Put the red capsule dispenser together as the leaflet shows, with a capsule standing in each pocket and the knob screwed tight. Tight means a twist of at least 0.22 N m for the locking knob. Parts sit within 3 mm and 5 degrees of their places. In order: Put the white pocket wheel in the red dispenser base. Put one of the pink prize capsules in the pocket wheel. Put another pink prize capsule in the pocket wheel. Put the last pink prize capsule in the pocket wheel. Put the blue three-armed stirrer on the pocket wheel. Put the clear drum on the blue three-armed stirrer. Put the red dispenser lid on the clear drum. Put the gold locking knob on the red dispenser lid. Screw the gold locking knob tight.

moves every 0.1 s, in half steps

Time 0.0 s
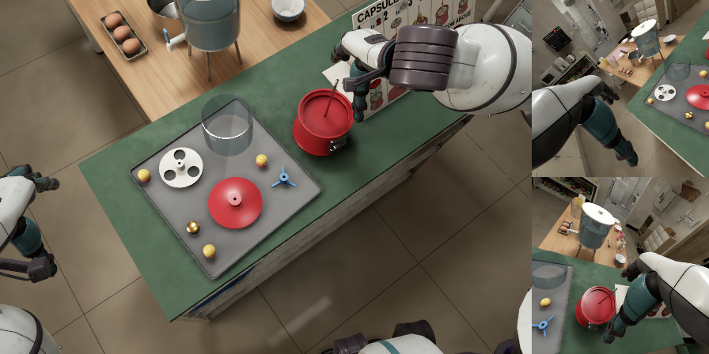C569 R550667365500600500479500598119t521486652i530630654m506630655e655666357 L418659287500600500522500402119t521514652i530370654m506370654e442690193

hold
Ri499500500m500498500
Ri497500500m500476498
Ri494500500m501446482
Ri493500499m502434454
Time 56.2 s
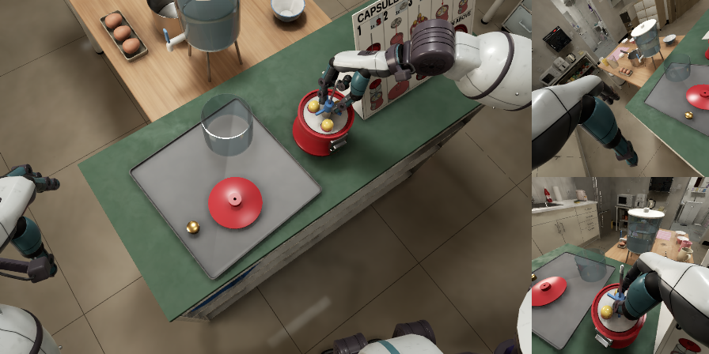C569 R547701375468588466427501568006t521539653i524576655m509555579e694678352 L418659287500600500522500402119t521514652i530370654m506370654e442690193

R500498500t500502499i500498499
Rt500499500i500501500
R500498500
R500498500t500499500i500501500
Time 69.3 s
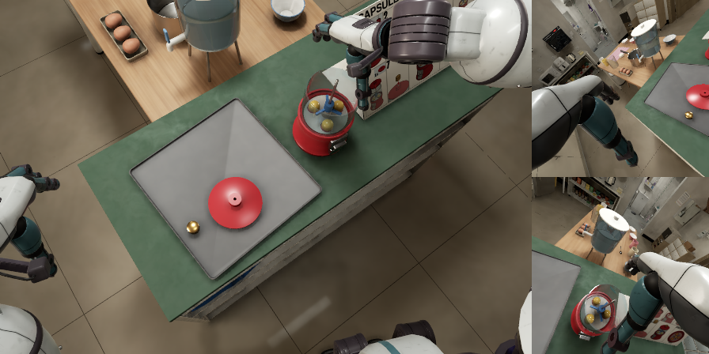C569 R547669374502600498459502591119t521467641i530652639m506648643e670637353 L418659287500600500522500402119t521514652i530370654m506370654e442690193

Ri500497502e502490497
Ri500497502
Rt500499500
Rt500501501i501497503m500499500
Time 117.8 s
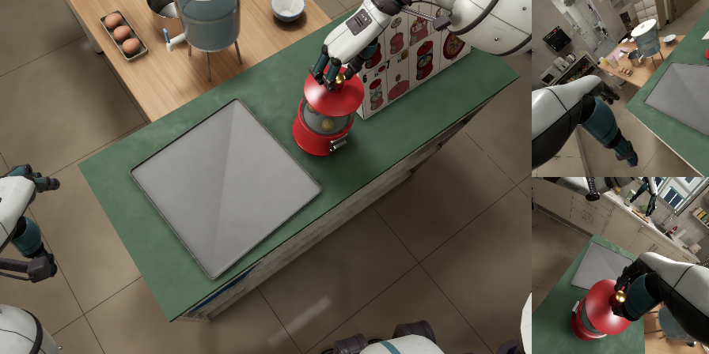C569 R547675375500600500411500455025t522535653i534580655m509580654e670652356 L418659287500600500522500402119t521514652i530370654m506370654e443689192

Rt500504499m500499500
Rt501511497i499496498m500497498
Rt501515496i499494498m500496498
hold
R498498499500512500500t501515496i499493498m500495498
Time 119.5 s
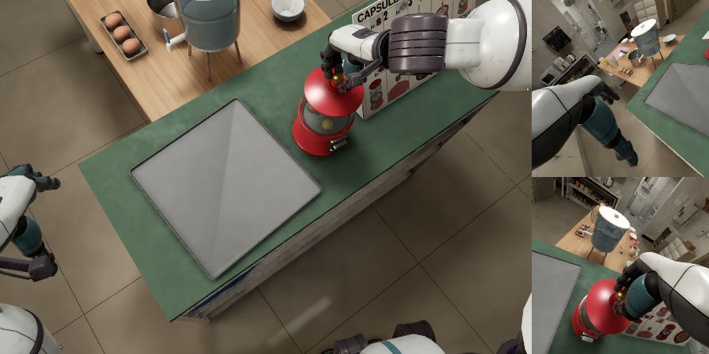C569 R547675374498600499468501595021t521538653i534579654m508579654e674625349 L419659287500600499522500402119t521514652i530370654m506370654e443689192

R497500498501602496500
R497500501501608496500e382458482
R497500501501610496500
R498500499502608494500e381478477
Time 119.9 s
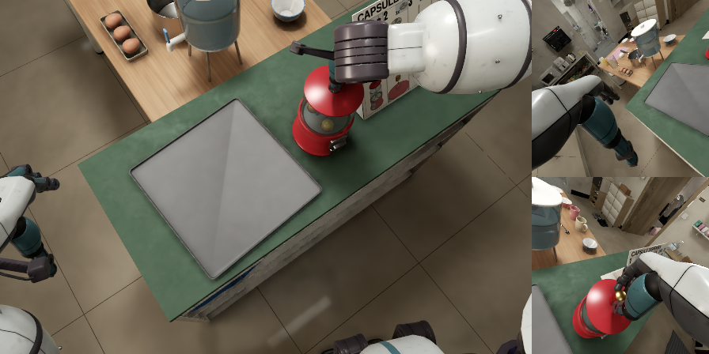C569 R546675374498600499546502589021t521538653i534579654m508579654e652617346 L418659287500600500522500402119t521514652i530370654m506370654e443689192

R497502501502608494500e382460461
R497500501501604496500e390452452
R498498499501582496500t503514496i499493498e415464458
R500500500499556497500
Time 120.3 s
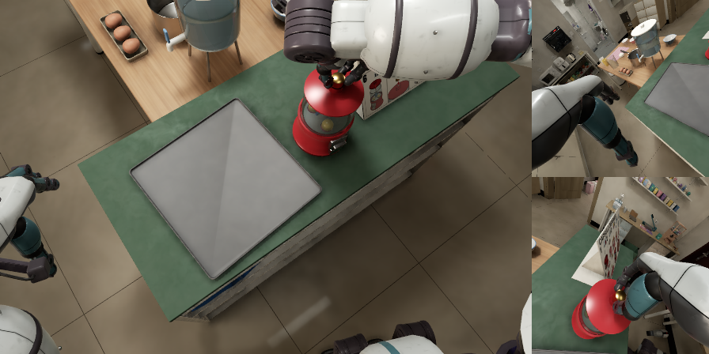C569 R546675374499600500591501541020t522538653i534579654m508579654e632609337 L418659287500600500522500402119t521514652i530370654m506370654e443689192

R500500500499528497500
hold
hold
hold
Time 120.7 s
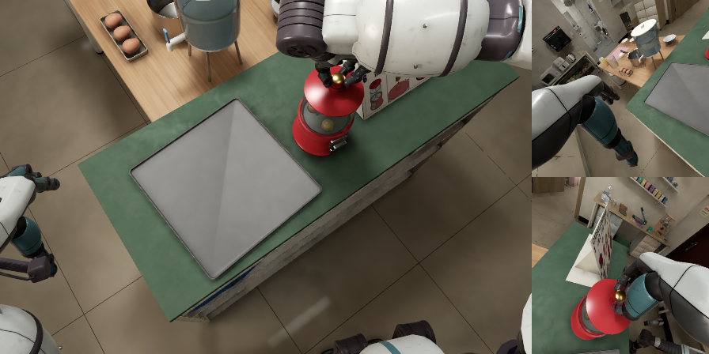C569 R546675374500600500594500534020t522538653i534579654m508579654e628609337 L418659287500600500522500402119t521514652i530370654m506370654e443689192

Rt502510498i499494499m500496499
R500500500500494500500t501503499i499498499m500499499
R501500498499472502500t500499500i500501500m500501500e522486500
R501500498499446502500
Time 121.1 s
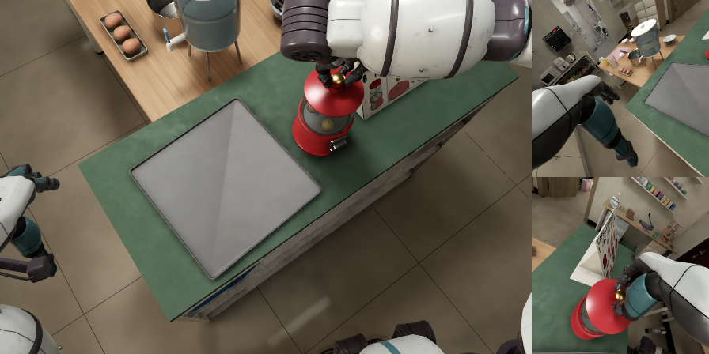C569 R546675374500600500588500547023t522537653i534581654m508580654e630608337 L418659287500600500522500402119t521514652i530370654m506370654e443689192

R503500499500418500500t500499500m500501500e568480506
R503500499500400500500i500501500m500501500
R503500499499394502500t499498500i500502500m500503500
R503500499498392503500t499498500m500502500e622538537
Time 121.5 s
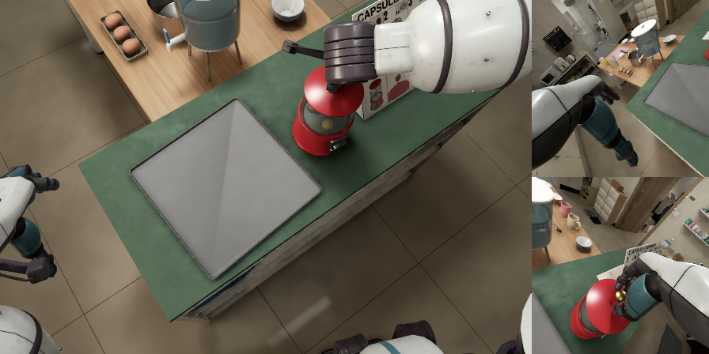C569 R546675374501600499533500594027t522535653i534582654m508582654e647606339 L418659287500600500522500402119t521514652i530370654m506370654e443689192

R504500501499392504500
R503500502499394504500t500498500
R503500502499398504500t500498500e608554521
R503500499498402503500i499501500m501501500
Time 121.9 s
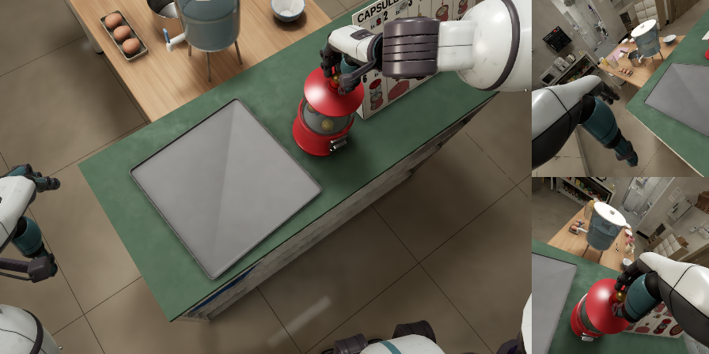C569 R547675374501600500457500590029t521533653i534583654m508583654e671617346 L418659287500600500522500402119t521513652i530370654m506370654e443689192

R502500501498410503500e573562517
R502502504498416503500
R501500503498420503500t500499500
R501500503498422503500e520566518
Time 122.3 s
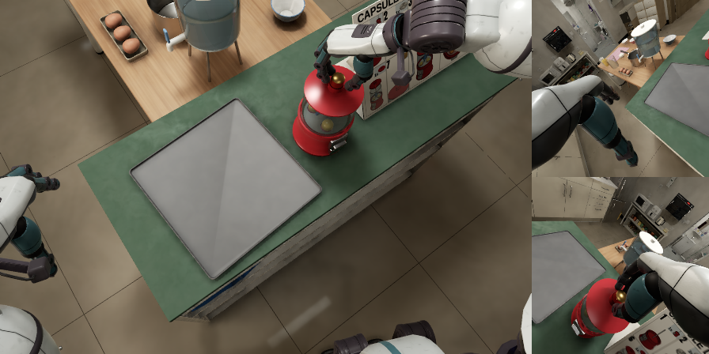C569 R547675374501600501412501547031t521532653i533584654m509584654e683630349 L418659287500600500522500402119t521514652i530370654m506370654e443689192

R501500503496422502500
R501500503496422502500
R499502504496420502500e468564520
R499502504497418501500
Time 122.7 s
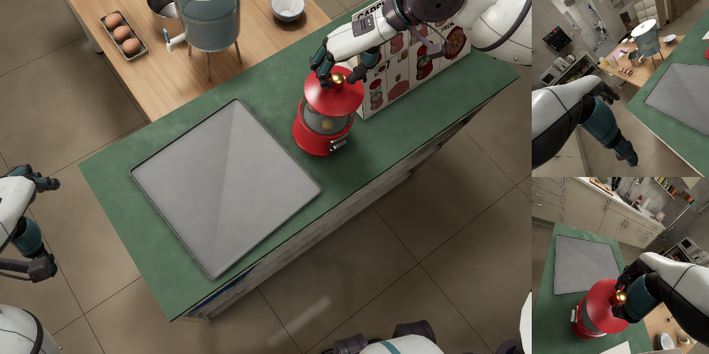C569 R548675375500600501401500490031t521532653i533584654m509584654e680644353 L418659287500600500522500402119t521514652i530370654m506370654e442690193

R499500502497428501500
R497500501497444501500e447530511
R497500501498464499500
R500500500
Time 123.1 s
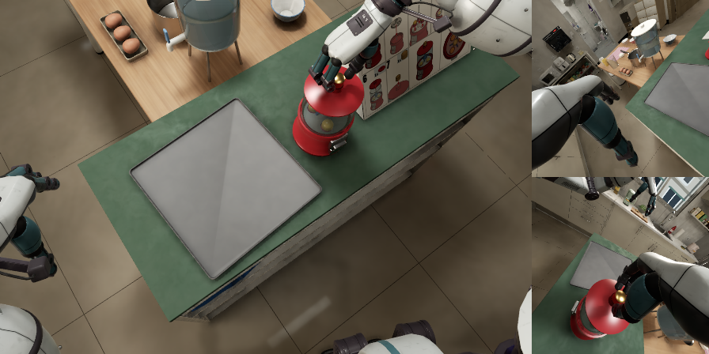C569 R547675375499600500411500455031t521532653i533584654m509584654e671651356 L418659287500600500522500402119t521514652i530370654m506370654e442690193

hold
hold
Ri500501500m500501500
Rt500503500i500497500m500497500
Rt500504500i500496500
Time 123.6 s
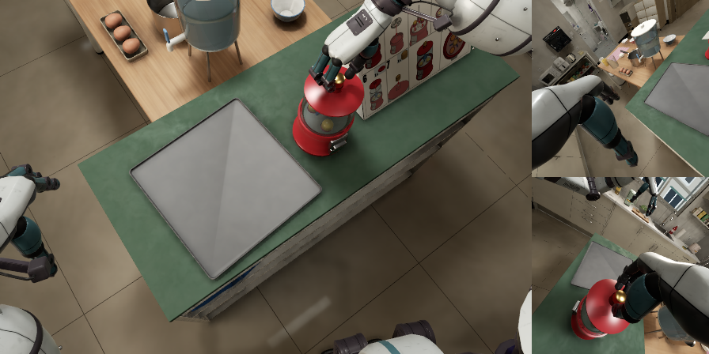C569 R547675375500600500411500455031t521533653i533584654m509584654e670651356 L418659287500600500522500402119t521514652i530370654m506370654e442690193

Rm500496500
Rt500503500i500496500m500496500
Rt500503500m500500501
Rt501508498i500497499m500497499
Rt502516496i499493498m499493497
Rt501515496
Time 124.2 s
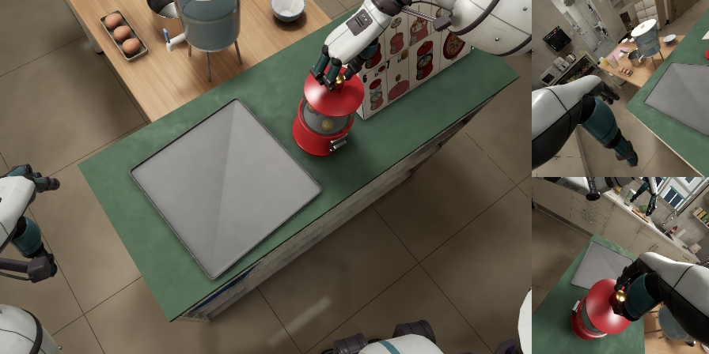C569 R547675375500600500411500455021t522538653i534579654m509580654e670651356 L418659287500600500522500402119t521514652i530370654m506370654e442690193

R500500500500516500500i499492498m499493497
R500500500500544500500m500493498
R501500498500564500500t501512496i499493498m500494498e555466489
R501500498500574500500
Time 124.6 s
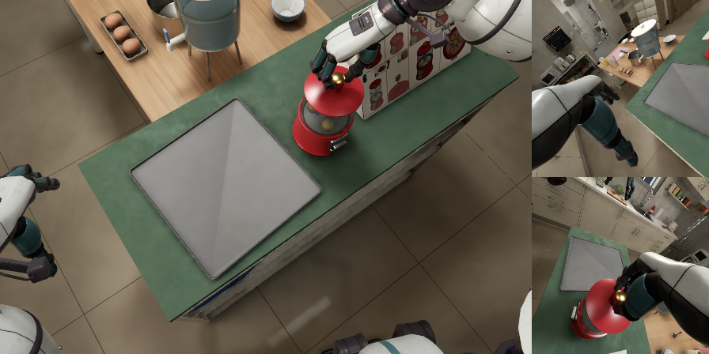C569 R547675374501600500401501489021t521538652i534578654m509579654e677648354 L418659287500600500522500402119t521514652i530370654m506370654e442690193

R499500497500578500500t502514496m500493498e546440480
R500500500502580501500t503516496i498492498
R501500498502578501500e518426476
R501500498502578501500
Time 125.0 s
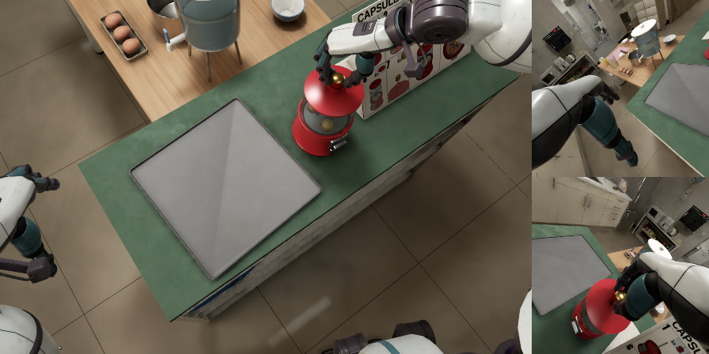C569 R547675374500600499411500546020t521538652i534579654m509579654e684634350 L418659287500600500522500402119t521514652i530370654m506370654e442690193

R498502499503578499500t502515496e482442483
R498502499501580498500t502514496e464482500
R498500499501584498500t502512497i499493498m500494498
R498502499501592498500
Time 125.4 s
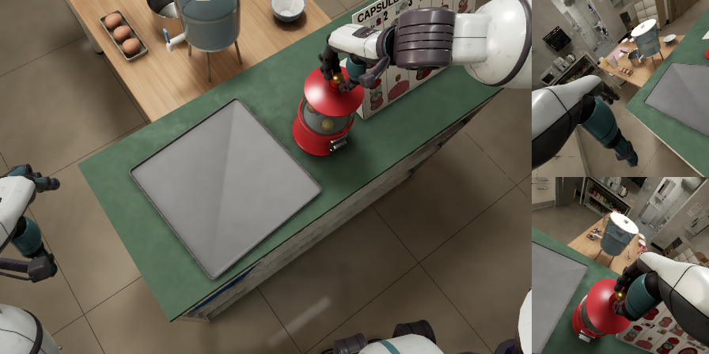C569 R547675374499600499454500589021t521538653i534579654m509579654e677626349 L418659287500600500522500402119t521513652i530370654m506370654e442690193

R498502499502598497500t502511497i499494498
R498502499501604496500e396452484
R498502499501608496500m500495498
R498500499501608496500e379472480
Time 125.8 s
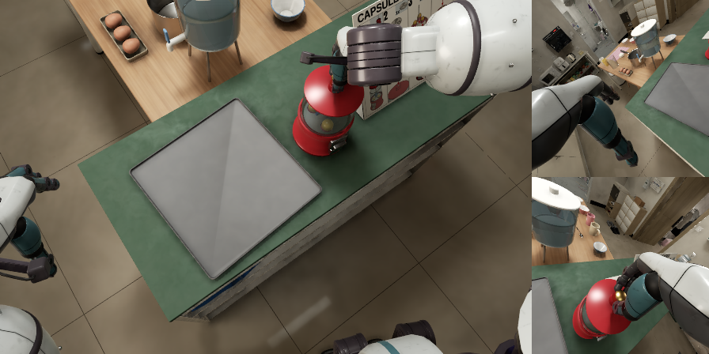C569 R547675374498600499531501595021t522538653i534579654m509579654e657617346 L418659287500600500522500402119t521514652i530370654m506370654e442689193

R497502501499608494500e379472473
R498502499499610494500t501513496i499493498m499494498e383468464
R498500499501602496500t502515496e395468460
R498500499501576496500e420470462
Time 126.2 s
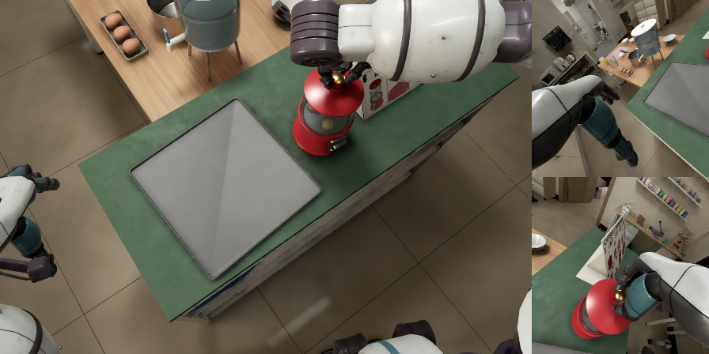C569 R546675374499600500588501547020t521538652i534578654m509579654e635611339 L418659287500600499522500402119t521514652i530370654m506370654e442689193

R498500499499548497500m500494498
R501500498499522497500e473496490
R501500498t501512497m500494498
Rt501514496
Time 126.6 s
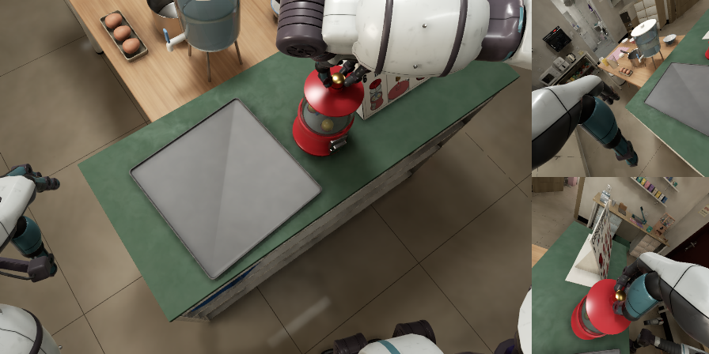C569 R546675374500600500594500533020t521538653i534578654m509579654e628609336 L418659287500600500522500402119t521514652i530370654m506370654e442689193

hold
Rt501509498i499495499m500496499
Rt500502500i500499500m500499500
R501500498500488500500t500499500i500501500m500501500
R501500498500464500500
R501500498499440502500t500499500i500501500m500501500
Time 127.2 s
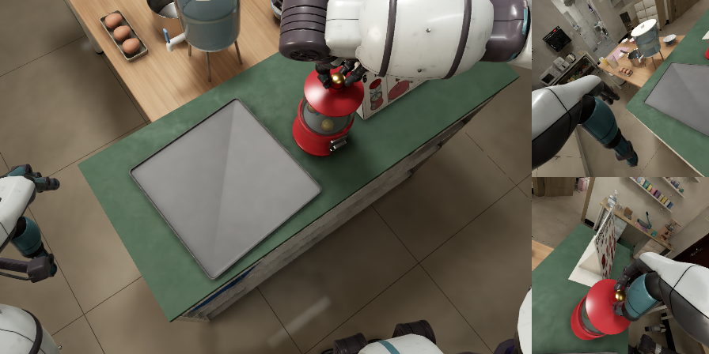C569 R546675374500600500589500545024t522536653i534580654m509580654e630608336 L418659287500600500522500402119t521514652i530370654m506370654e442690193

R503500499499416502500i500501500m500501500e574480508
R503500499499398502500t500498500i500502500m500503500
R503500499499392502500
R503500499499392502500e621544539
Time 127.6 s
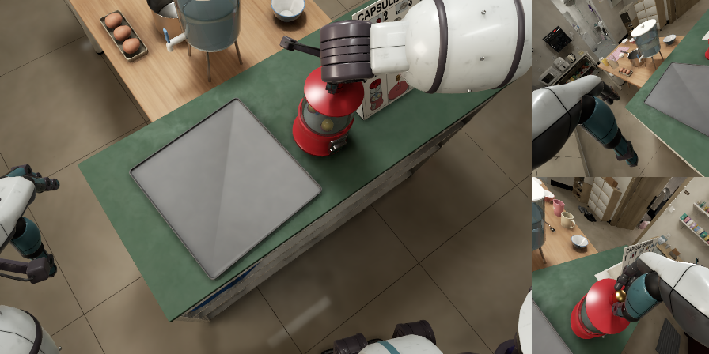C569 R546675374501600499539500592028t522534653i534582654m509583654e649606339 L418659287500600500522500402119t521514652i530370654m506370654e442690193

R503500502501392503500t500499500
R503502502499394504500t500499500i500501500e618554528
R503500499498398503500t500498500m500501500
R503498499498404503500i499501500
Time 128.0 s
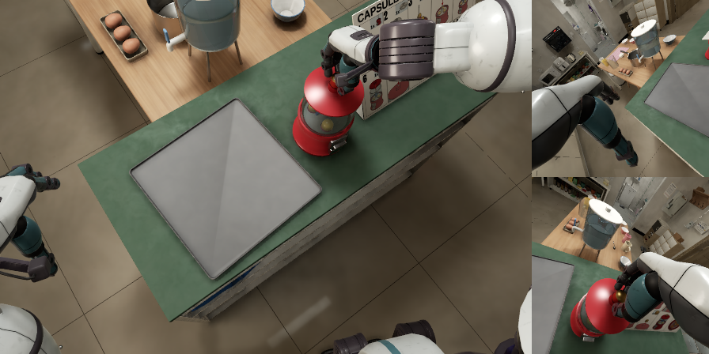C569 R547675374502600500462500592030t521533653i534583655m509583654e672618346 L418659287500600500522500402119t521514652i530370654m506370654e442690193

R502500501498412503500e572566518
R502500504498418503500
R501500503498420503500e534566518
R501500503498422503500
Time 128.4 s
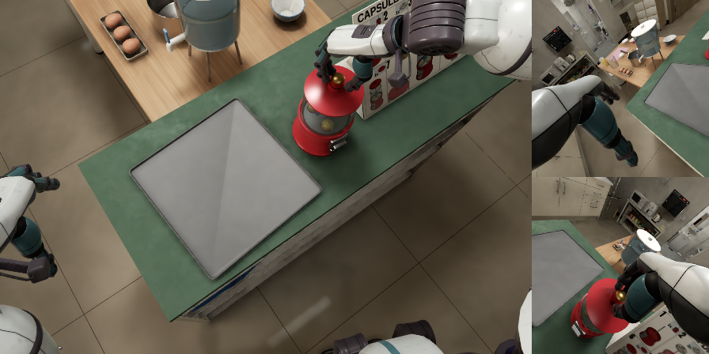C569 R547675374501600501414501551032t521532653i533584655m509584654e683631349 L418659287500600500522500402119t521514652i530370654m506370654e442690193

R501500503496422502500
R499502504496422502500e482564520
R498502503497420501500
R499500502497418501500
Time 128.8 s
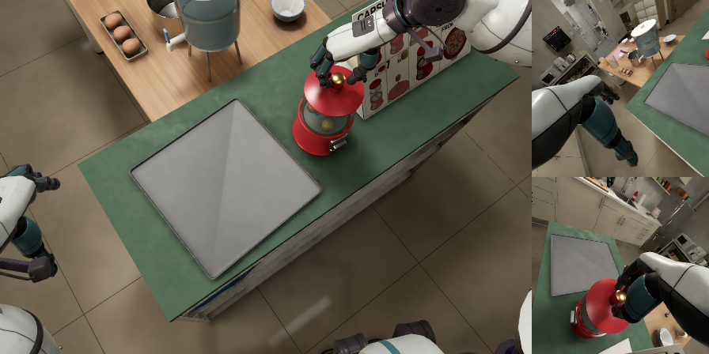C569 R547675374500600501400500495032t521532653i533584655m509584654e680645353 L418659287500600500522500402119t521513652i530370654m506370654e442690193

R499500502497430501500
R499500502497448501500e454524508
R500500500497470498500
R500500500498488499500
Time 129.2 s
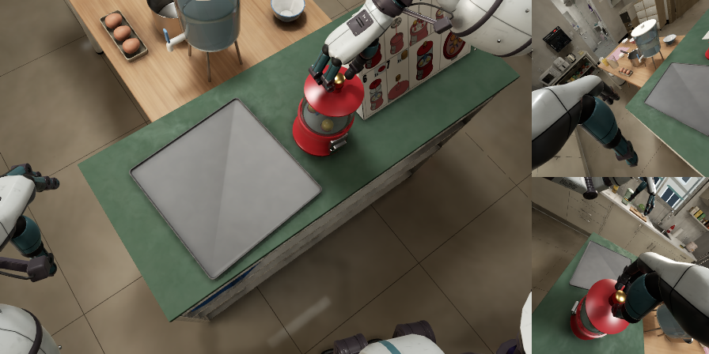C569 R547675375499600500410499456032t521532653i533584655m509584654e671651356 L418659287500600500522500402119t521514652i530370654m506370654e443689192

R500502500
hold
Ri500499500m500499500
Rt500504500i500496500m500496500
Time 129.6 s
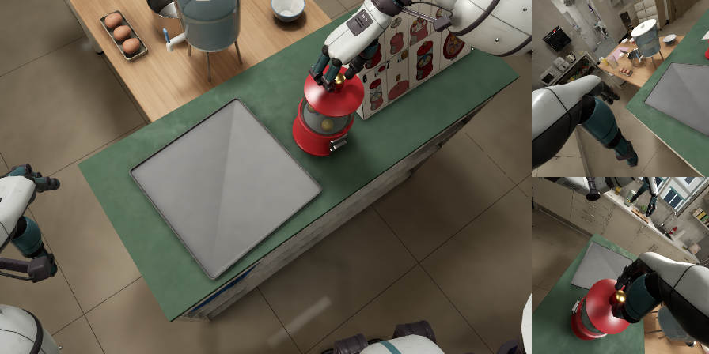C569 R547675375499600500411499455031t521532653i533583655m509583654e670652356 L418659287500600500522500402119t521514652i530370654m506370654e443689192

Ri500495500
Rt500504500i500495500m500495500
Rt500503500
Rt500506499i500497499m500497499
Rt501515496i499493498m500494497
Rt502520494i499490497m500491496
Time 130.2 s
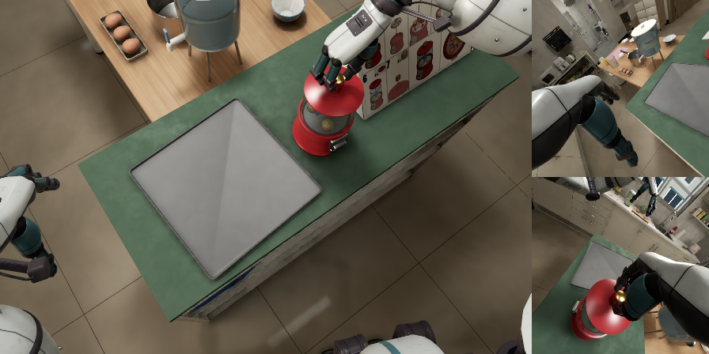C569 R547675375499600500411499455021t522537653i534579654m509579654e670652356 L418659287500600500522500402119t521514652i530370654m506370654e443689192

R500500500500502500500t502517495i499492497m500493497
R501500498500522500500i499490497m499492497
R501500498501548498500i498491498
R501498498501566498500t502515496i498492498e554460487
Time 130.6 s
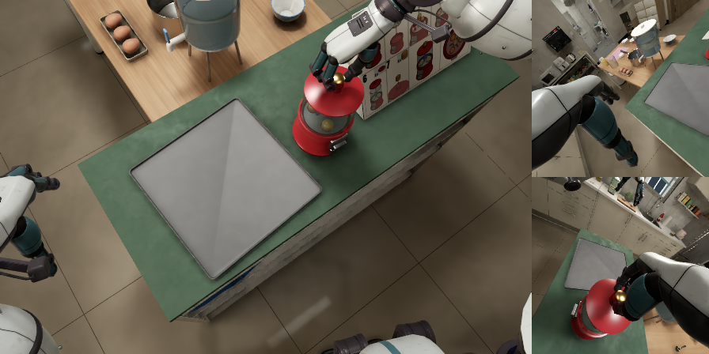C569 R547675374501600500403501477020t521538653i534578654m508578654e674650355 L418659287500600500522500402119t521514652i530370654m506370654e443689192

R501500498500576500500m500493498
R501500498500580500500t502514496i499492498e544438481
R500500500502580501500t502513497i499493498m500494498
R501500498502578501500t502512497e517428478
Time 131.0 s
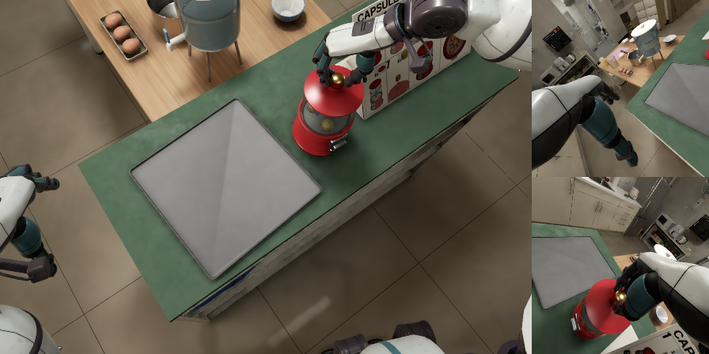C569 R547675374500600499407501536021t521538653i534578655m509579654e683637351 L418659287500600500522500402119t521514652i530370654m506370654e443689192

R501500498502578501500t502511497i499494498m500495498
R500502500503578499500e480450487
R500500500501580498500t502510497e460488502
R498500499501586498500
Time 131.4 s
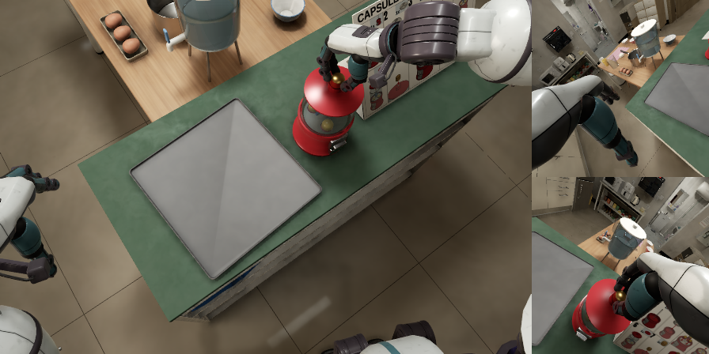C569 R547675374499600499443501582021t521537653i534578654m509579654e680628349 L418659287500600500522500402119t521514652i530370654m506370654e443689192

R498502499501594498500t502511497
R498500499502600497500t502513497i498493498m500494498e408448487
R498500499502604497500t502514497i498492498
R498500499501608496500e385462482
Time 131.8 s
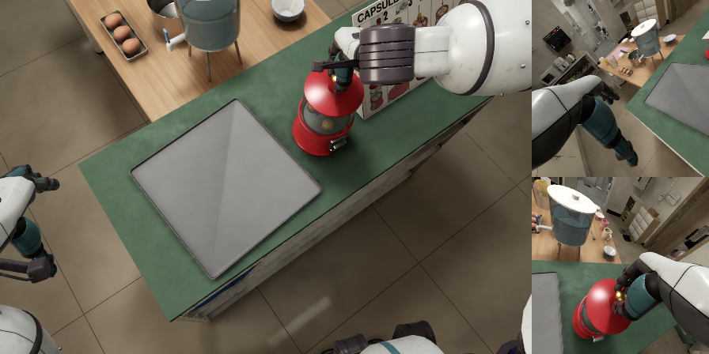C569 R547675374498600499514501599021t521538653i534579654m509579654e662620348 L418659287500600500522500402119t521514652i530370654m506370654e443689192

R497500501501610496500
R497502501502610494500t502512497i499492498e379460466
R498502499502610494500t502511497i499494498e382444451
R498500499501596496500m500496499e398452452
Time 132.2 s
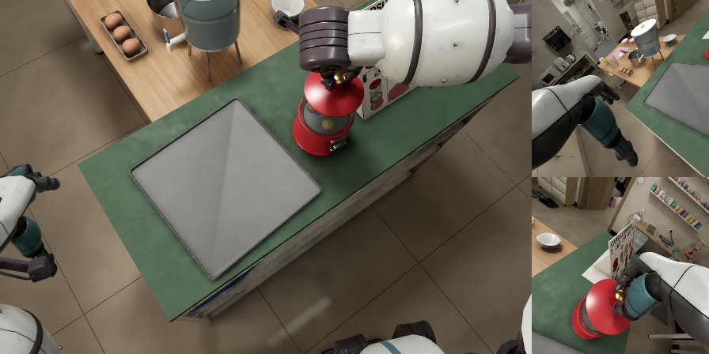C569 R546675374499600500582501558021t521537653i534578654m509579654e638612341 L418659287500600500522500402119t521514652i530370654m506370654e443689192

R498500499501570496500t502510498i499495499e428478467
R500500500499544497500e454488479
hold
Rt502509497
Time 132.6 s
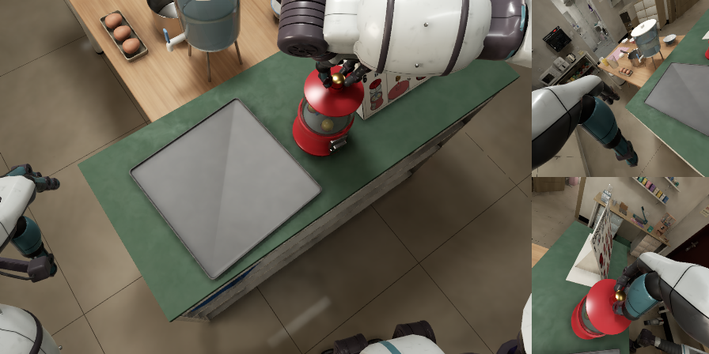C569 R546675374499600500594501534021t521537653i534578655m509579654e628608336 L418659287500600500522500402119t521514652i530370654m506370654e443689192

Rt502508498
Rt502507498i499496499m499497499
Rt501504499i499498499m500498499
Rt500501500i500499500m500499500
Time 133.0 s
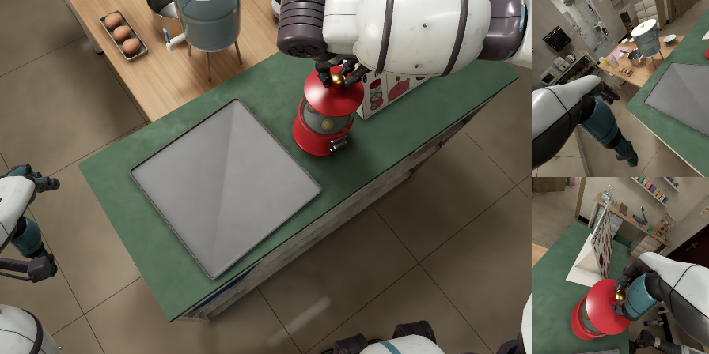C569 R546675374500600500594500534022t521537653i534579655m509579654e628608336 L418659287500600500522500402119t521514652i530370654m506370654e443689192

R500500500500486500500t500499500i500501500m500501500
R500500500500462500500m500501500
R501500498500434500500t500499500i500501500m500501500e554482505
R503502499499410502500t500499500i500501500m500501500e577478507
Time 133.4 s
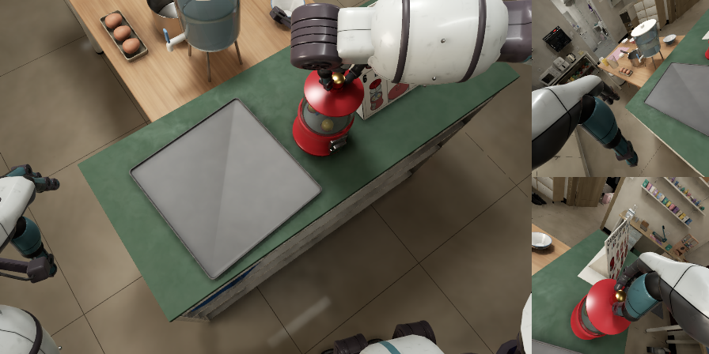C569 R546676374501600500575500566025t522535653i534581655m509581655e634606337 L418659287500600500522500402119t521514652i530370654m506370654e443689192

R503500499499398502500t500496500i500503500m501504500
R503498499499394502500t500497500i500503500e616528535
R503500499501392503500m500502500
R503502502499392504500
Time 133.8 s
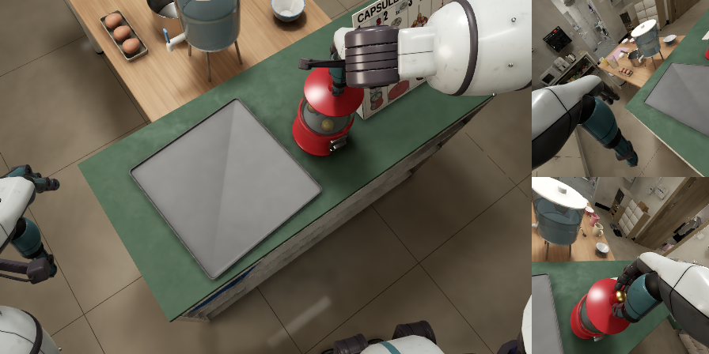C569 R546676374501600500505500600031t521532653i534583655m509584655e656609342 L418659287500600500522500402119t521513652i530370654m506370654e443689192

R504500501498394503500i500501500e616550524
R504498501498400503500
R503500499498406503500e586562518
R502500501497414505500
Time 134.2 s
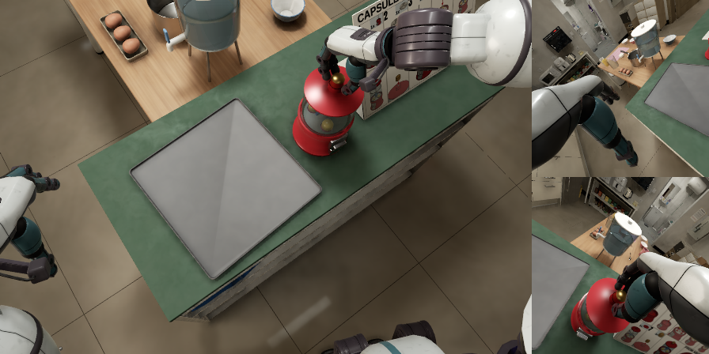C569 R547675374502600501436501577032t521532653i534584655m509584655e677621347 L418659287500600500522500402119t521514652i530370654m506370654e443689192

R502500504497418505500e551566517
R502500504498420503500
R501500503498422503500
R501502503496424502500e497566519
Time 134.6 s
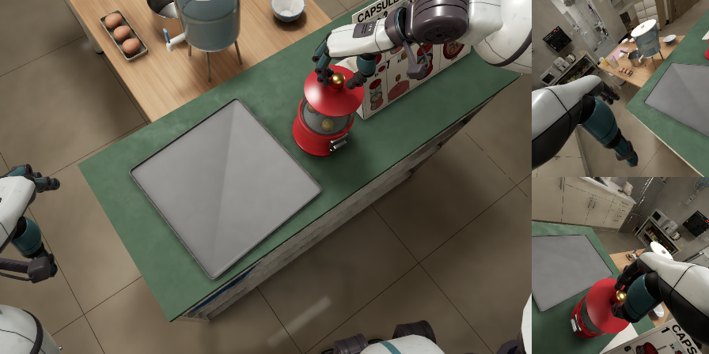C569 R547675374501600501404500528032t521532653i534584655m509584655e684635350 L418659287500600500522500402119t521514652i530370654m506370654e443689192

R499502504496422502500
R498500503497420501500
R499502502497420501500e444558520
R497502501497434501500
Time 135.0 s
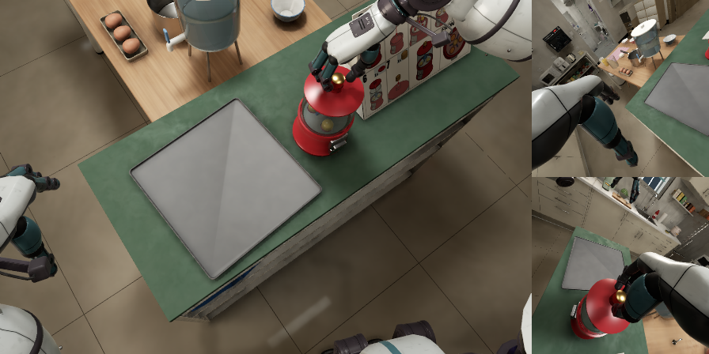C569 R547675375499600501404500470032t521532653i534584655m509584655e677648354 L418659287500600500522500402119t521514652i530370654m506370654e443689192

R499500502497452498500
R500500500497474498500
hold
hold
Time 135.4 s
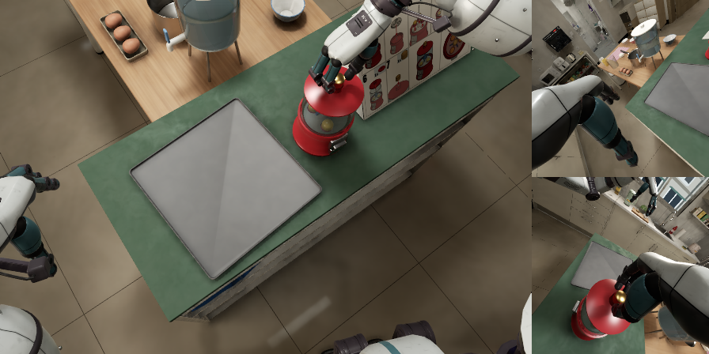C569 R547675374500600500411500455032t521532653i534584655m509584655e670652356 L418659287500600500522500402119t521514652i530370654m506370654e443689192

R500500500500500500500
R500500500
Rt500501500i500497500m500498500
Rt500504500i500494500m500495500
Ri500494500m500495500
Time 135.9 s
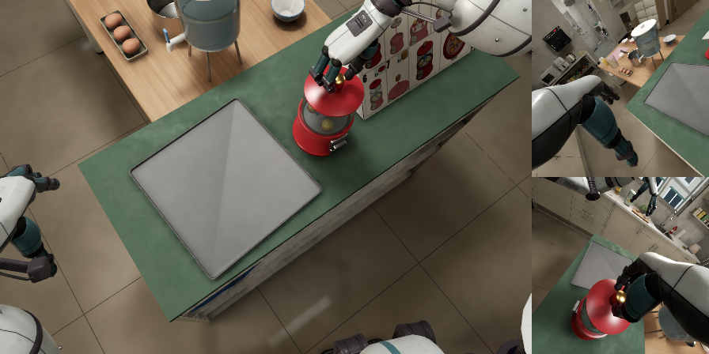C569 R547675374500600500411500455028t522534653i534582655m509582655e670652356 L418659287500600500522500402119t521514652i530370654m506370654e443689192

Rt500504500i500493500m500495500
Rt500501500m500500499
Rt501509498i499495498m500495498
Rt502519494i498491496m499491496
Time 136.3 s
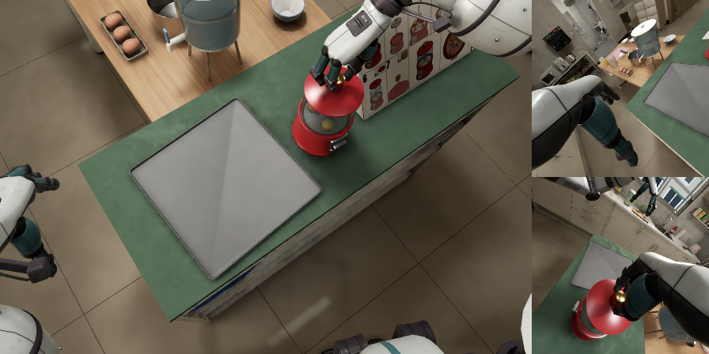C569 R547675374500600500411500455022t522536653i534577655m509580654e670651356 L418659287500600500522500402119t521514652i530370654m506370654e443689192

Rm499490496
R500500500500504500500t501518495i498490497m499490497
R500500500500526500500m500490497e524478497
R500500500501550498500
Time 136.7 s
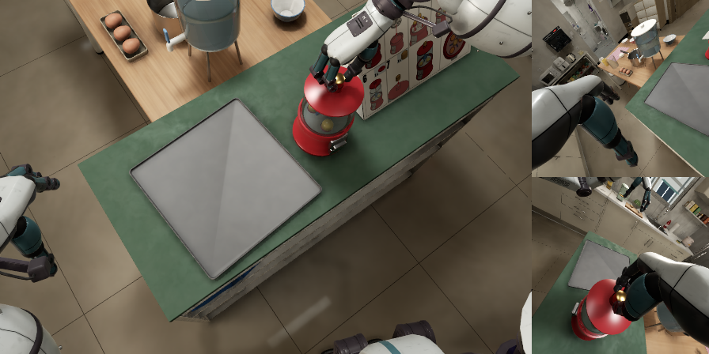C569 R547676374500600500406500467020t522538653i534577654m509579654e673650355 L418659287500600500522500402119t521513652i530370654m506370654e443689192

R500500500501568498500t502519494i498490497
R502500501500576500500t502522493i498489496m499489495
R502502501501578503500t503526491i497487496m499487495e545436479
R500502500502578501500
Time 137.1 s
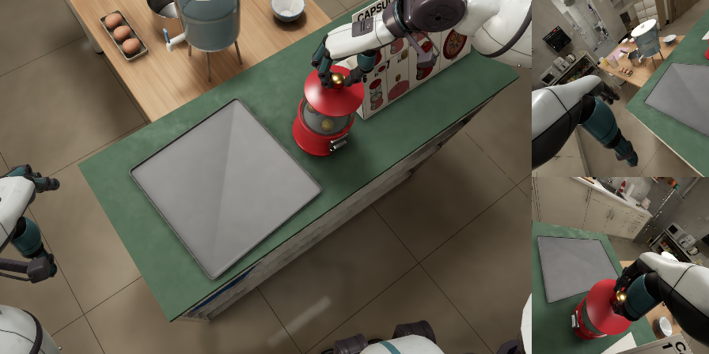C569 R547676374500600499403500523019t522538653i534577655m508578654e682639352 L418659287500600500522500402119t521514652i530370654m506370654e443689192

R502502501502578501500
R502504501500578500500
R502504501501578498500e477452487
R500504500502582497500t502524492e457490503
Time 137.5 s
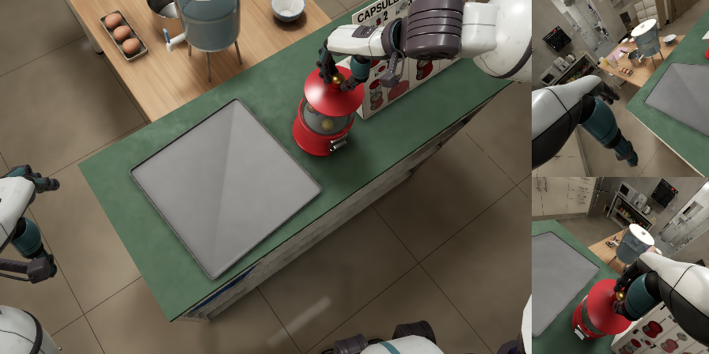C569 R547676374499600499431500573019t522538652i534577655m508579654e682626348 L418659287500600500522500402119t521513652i530370654m506370654e443689192

R500504500501590498500e440498508
R500506500501596498500
R500506500501600496500e404454489
R500506500501604496500t502523493e388448481
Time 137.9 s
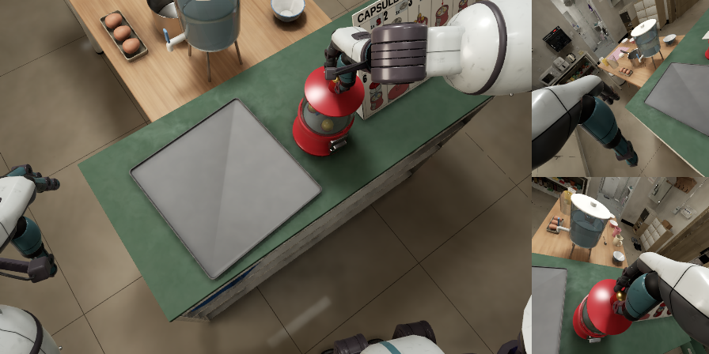C569 R546676374498600499497501600019t521538652i534576655m508579654e667622348 L418659287500600500522500402119t521514652i530370654m506370654e443689192

R500506500501606496500e384452476
R500506500499604494500e386470477
R501506498499604494500t507523493i498490496m500488495e384472472
R501506498499600494500e393470466
